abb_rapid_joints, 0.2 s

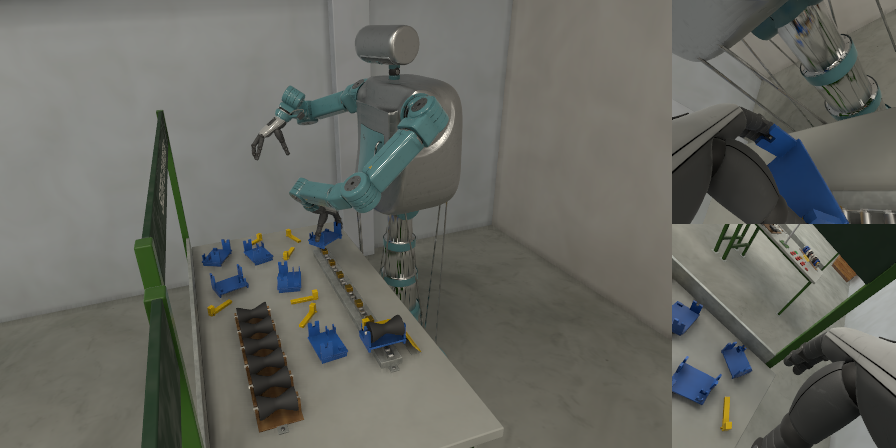R joints 58 54 -47 133 50 -98 61, 417 -223 367, 0 0 -100, 100 0 0, 96, tips 15 -12 123, 21 106 124, 4 106 125. L joints 53 13 -85 83 91 -76 -85, 281 -11 107, 0 0 -100, 85 53 0, 96, tips 15 15 121, 21 -110 122, 4 -104 126. Torso joints 494. Base. Camera 740 1469 849, -29 -86 -42, -94 34 -5
T_ROB_R: MoveAbsJ [58.0,53.9,-47.2,133.3,50.4,-98.0,61.4], vmax, fine, tool0;
T_ROB_R: g_MoveTo 96.0;
T_ROB_R: Set_thumb [15.0,-12.0,123.1];
T_ROB_R: Set_index [21.2,105.6,124.3];
T_ROB_R: Set_middle [4.0,106.3,125.3];
T_ROB_L: MoveAbsJ [53.2,13.0,-85.1,82.6,90.7,-75.6,-84.7], vmax, fine, tool0;
T_ROB_L: g_MoveTo 96.0;
T_ROB_L: Set_thumb [14.7,15.4,121.5];
T_ROB_L: Set_index [21.0,-110.2,121.6];
T_ROB_L: Set_middle [4.3,-104.4,125.5];
Set_torso [494.2];
Set_base [0.0,0.0,0.0];

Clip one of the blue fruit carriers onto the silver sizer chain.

T_ROB_L: MoveAbsJ [55.6,16.4,-86.3,81.6,93.4,-84.8,-100.6], vmax, fine, tool0;
T_ROB_L: g_MoveTo 92.5;
T_ROB_L: Set_thumb [14.2,6.4,124.1];
T_ROB_L: Set_index [20.9,-102.1,124.5];
T_ROB_L: Set_middle [4.1,-99.5,125.7];
